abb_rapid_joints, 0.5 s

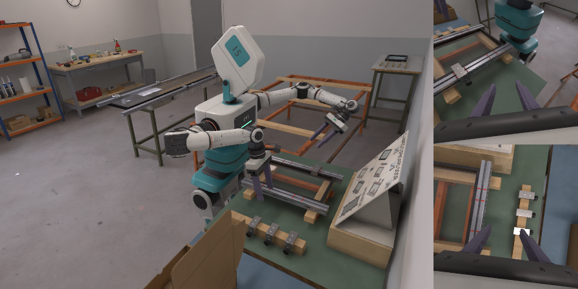R joints 136 61 -125 133 -81 75 66, 377 -240 170, 22 1 -98, 1 -100 -1, 80. L joints 102 52 -110 70 -42 106 -104, 413 291 170, -51 -46 -72, -78 60 17, 56. Torso joints 377. Base. Camera 772 -1075 880, -53 71 -47, 81 58 -5
T_ROB_R: MoveAbsJ [135.8,60.5,-124.7,133.0,-81.4,75.0,66.0], vmax, fine, tool0;
T_ROB_R: g_MoveTo 79.8;
T_ROB_L: MoveAbsJ [102.3,51.9,-109.5,69.9,-42.0,106.3,-104.0], vmax, fine, tool0;
T_ROB_L: g_MoveTo 55.9;
Set_torso [376.6];
Set_base [0.0,0.0,0.0];

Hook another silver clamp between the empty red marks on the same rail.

T_ROB_R: MoveAbsJ [126.3,79.9,-124.6,136.8,-95.0,79.5,55.6], vmax, fine, tool0;
T_ROB_L: MoveAbsJ [102.5,51.9,-109.5,70.0,-42.0,106.4,-103.8], vmax, fine, tool0;
Set_torso [374.3];
Set_base [0.0,0.1,0.0];
